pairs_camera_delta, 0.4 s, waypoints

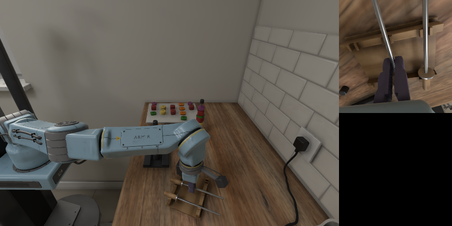R 72 235 528, 9 88 47, -40 46 -79, 5. Camera 503, 1 -87 -50

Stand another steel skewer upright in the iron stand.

position x=+1 y=-43 z=-10 rotation rx=-1.3 ry=+0.8 rz=-2.7 grip=-5
